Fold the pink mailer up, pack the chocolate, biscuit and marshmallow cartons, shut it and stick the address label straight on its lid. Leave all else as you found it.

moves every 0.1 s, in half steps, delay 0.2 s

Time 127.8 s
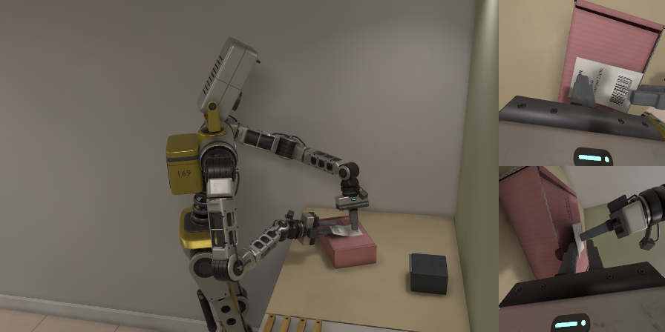C523 R561752682591520535519402507020e468738605 L581758685508596474401504485000e526699749

R463482465 L494490503502500502528
R471472441 L466482497500500500500
R488466427 L439484491
R497470436 L435504491
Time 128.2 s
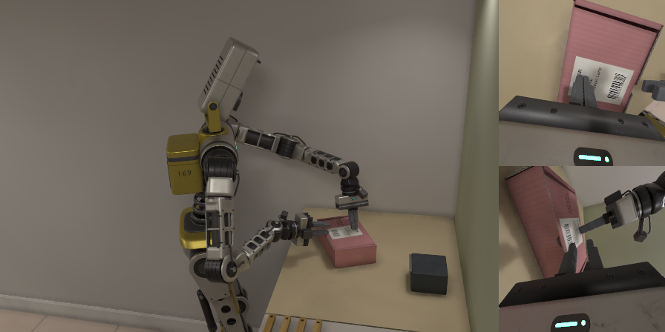C523 R554749674591521535520402507020e462733597 L579756685507596475401504485028e526699752

R500480454e502464456 L448520494
R502490474e504480476 L472524496
Re500494494 L492520499
L498514500
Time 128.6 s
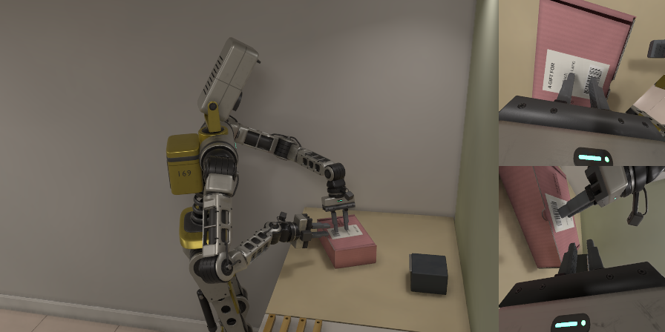C523 R554744664591521535519402507020e461726586 L568758683508596475401504485028e524703757

hold
hold
hold
R503494486500500500540 L498502502
R504486470500500500540 L498488502502500502540e506486502
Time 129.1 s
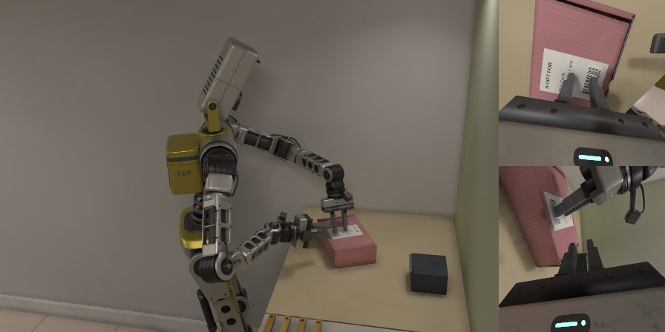C523 R554744664591520535519402507020e461726587 L568758683508596474401504485028e523703757

R506478450500500500540 L500462504504500500540
R507472436498500500520 L498438506506500500534
R510468431 L493424511512500501500
R512470433 L491418517520500502500
